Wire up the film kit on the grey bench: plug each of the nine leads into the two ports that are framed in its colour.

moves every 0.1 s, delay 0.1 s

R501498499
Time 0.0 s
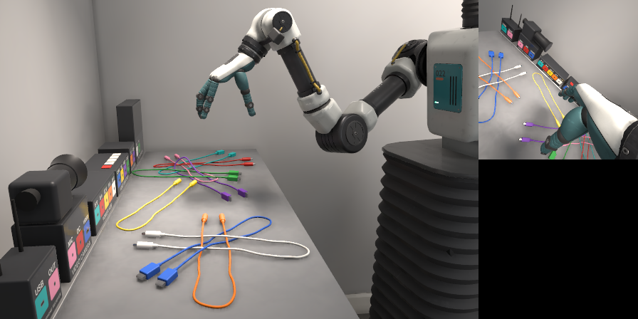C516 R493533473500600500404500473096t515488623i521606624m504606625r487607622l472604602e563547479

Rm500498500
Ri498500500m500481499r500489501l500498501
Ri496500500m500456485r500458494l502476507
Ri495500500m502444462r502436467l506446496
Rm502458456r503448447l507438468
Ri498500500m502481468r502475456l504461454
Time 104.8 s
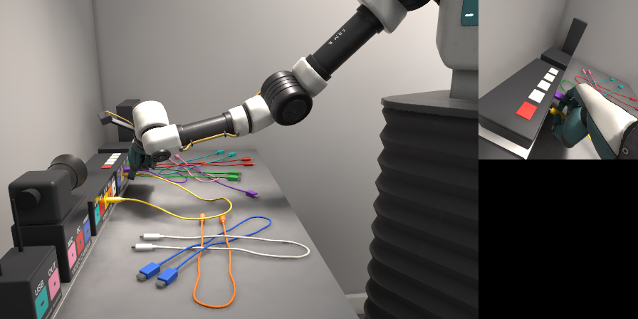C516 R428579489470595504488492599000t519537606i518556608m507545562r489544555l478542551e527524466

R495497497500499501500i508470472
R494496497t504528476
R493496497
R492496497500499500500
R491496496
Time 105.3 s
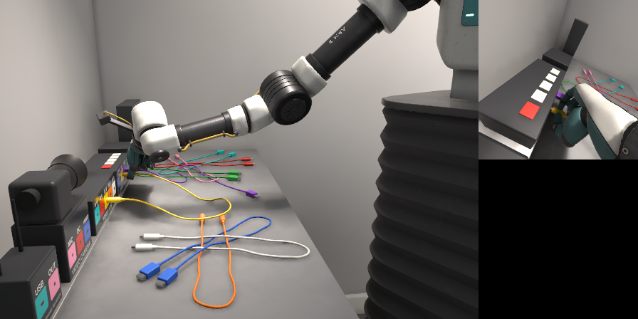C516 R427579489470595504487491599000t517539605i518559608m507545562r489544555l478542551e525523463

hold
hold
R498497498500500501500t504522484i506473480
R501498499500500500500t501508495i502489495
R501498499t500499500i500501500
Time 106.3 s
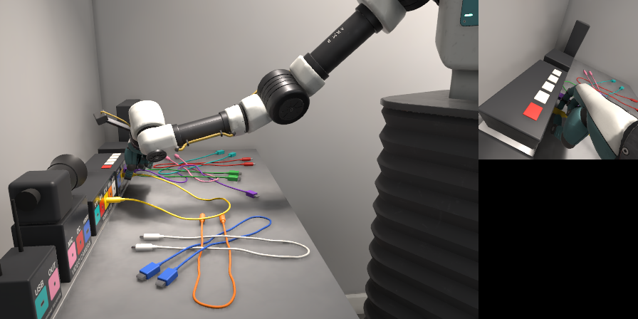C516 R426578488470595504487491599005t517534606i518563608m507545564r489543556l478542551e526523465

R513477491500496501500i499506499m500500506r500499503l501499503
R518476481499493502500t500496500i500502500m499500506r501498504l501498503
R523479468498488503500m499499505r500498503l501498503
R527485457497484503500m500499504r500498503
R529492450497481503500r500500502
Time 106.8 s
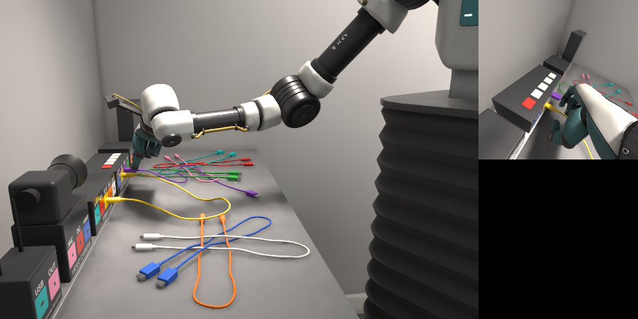C516 R435568478466594499474492596017t517525606i517570607m506543573r490539563l479538557e538529477

R530497447496479503500l500500501
R530499445496479503500r500501501l500501501
R530499444496479503500r500501501
R530499445495479502500r500501501l500501501
R530499446495479502500r500500501
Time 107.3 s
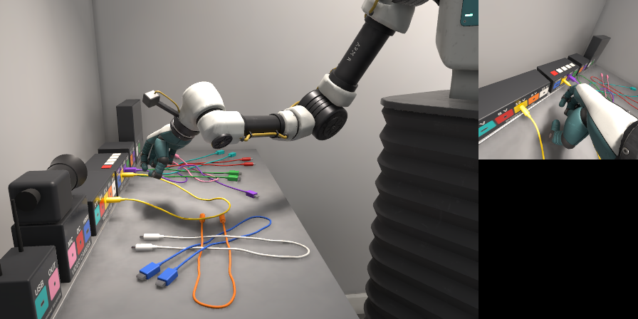C516 R451567449465592480441496580017t517525606i517570607m507543574r490540565l479539559e554538476

R528499448495480502500
R526498452495482501500
R520497464496486501500
R513497475497491501500
R506498488499495500500
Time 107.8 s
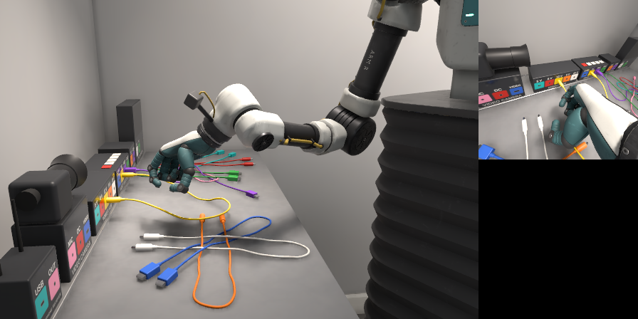C516 R464566424472588463419499558017t517525606i517570607m507543574r490540566l478539559e566544468

R502499496
hold
hold
B501501500
B505508500
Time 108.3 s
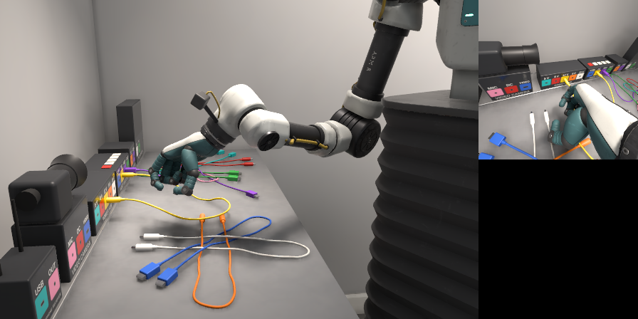C516 R465566423473588461417500556017t517525606i517570607m507543574r490540566l478539559e566544467

B512521500
B520533500
B525541500
B525541500
B522536500
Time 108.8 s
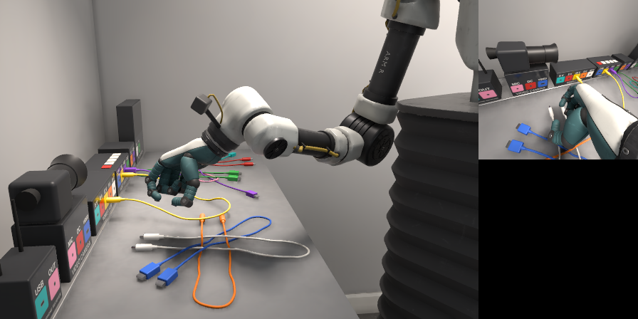C516 R467566401473588462417499556017t517525606i517570607m507543574r490540566l478539559e569544446

B515525500
B506510500
hold
hold
hold
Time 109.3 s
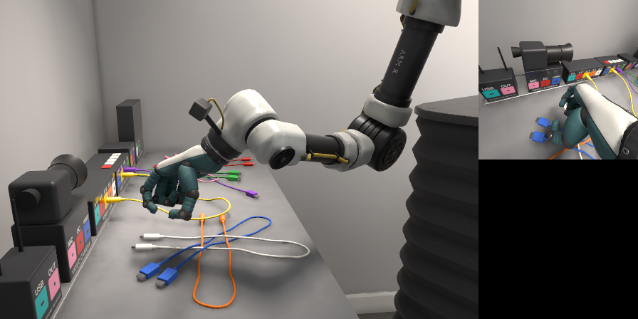C516 R468566396473588461417500556017t517525606i517570607m507543574r490540566l478539559e569543441

hold
hold
hold
hold
hold
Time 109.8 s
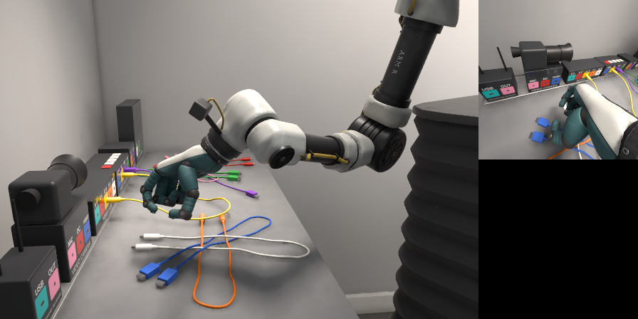C516 R468566395473588461417499556017t517525606i517570607m507543574r490540566l478539559e569544439

hold
hold
R501504499
R501511499
R501520499
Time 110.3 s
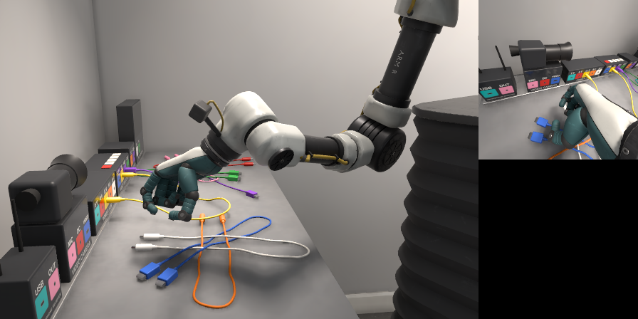C516 R468568395473588461417500556017t517525606i517570607m507543574r490540566l478539559e570544439

R500525499
R501522499
R501516500500500500500
R501507500
hold
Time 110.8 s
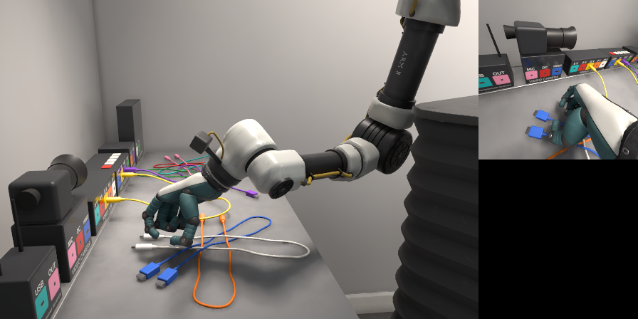C516 R468579395474588461417500556017t517525606i517570607m507543574r490540566l478539559e572545438

hold
R500505497500501500500
R499512495
R498517495500501500500
R498519495
